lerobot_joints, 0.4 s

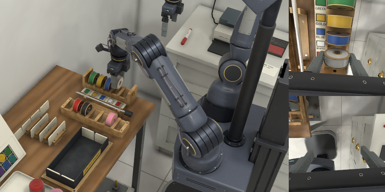R joints -10 -1 -5 100 -20 84 9, 361 -274 285, 0 0 -100, 0 -100 0, 110. L joints -31 57 5 74 -23 63 43, 494 -76 86, 0 0 -100, -7 -100 0, 57. Torso joints 475. Base. Camera -89 1312 1407, 23 -70 -68, -92 -38 7
{"right_j1.pos": -10.5, "right_j2.pos": -1.3, "right_j3.pos": -4.6, "right_j4.pos": 100.1, "right_j5.pos": -20.2, "right_j6.pos": 83.7, "right_j7.pos": 8.6, "right_grip.pos": 100, "left_j1.pos": -31.0, "left_j2.pos": 56.6, "left_j3.pos": 4.6, "left_j4.pos": 73.9, "left_j5.pos": -23.1, "left_j6.pos": 63.1, "left_j7.pos": 42.6, "left_grip.pos": 52, "t1.pos": 474.9, "forward.pos": 0.0, "left.pos": 0.0, "turn_left.pos": 0.0}

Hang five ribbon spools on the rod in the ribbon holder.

{"right_j1.pos": -10.5, "right_j2.pos": -1.3, "right_j3.pos": -4.6, "right_j4.pos": 100.1, "right_j5.pos": -20.2, "right_j6.pos": 83.7, "right_j7.pos": 8.5, "right_grip.pos": 100, "left_j1.pos": -30.9, "left_j2.pos": 56.9, "left_j3.pos": 4.5, "left_j4.pos": 74.4, "left_j5.pos": -23.2, "left_j6.pos": 62.2, "left_j7.pos": 42.7, "left_grip.pos": 48, "t1.pos": 474.9, "forward.pos": 0.0, "left.pos": 0.0, "turn_left.pos": 0.0}
